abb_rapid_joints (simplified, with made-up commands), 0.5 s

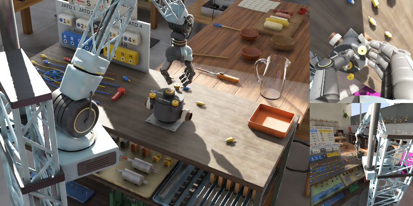R joints -19 30 7 106 -5 44 45, 642 256 992, 0 0 -100, 96 -29 0, 40, tips 0 -32 176, 30 30 178, 0 30 178, -30 30 178. Torso joints 519. Base. Camera -321 -1158 2010, 43 71 -56, 87 -50 4
MoveAbsJ [-18.5,29.9,6.6,106.2,-4.8,44.2,44.7], v10, fine, tool0;
g_MoveTo 39.6;
Set_thumb [0.0,-32.4,176.0];
Set_index [30.3,30.2,177.9];
Set_middle [0.0,30.5,178.2];
Set_ring [-30.3,29.7,178.0];
Set_torso [519.0];
Set_base [0.0,0.0,0.0];

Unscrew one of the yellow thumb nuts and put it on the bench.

MoveAbsJ [-28.8,30.1,-6.5,105.9,4.8,44.5,89.5], v150, fine, tool0;
g_MoveTo 39.4;
Set_index [30.3,30.3,177.9];
Set_middle [0.0,30.4,178.3];
Set_ring [-30.3,29.4,178.2];
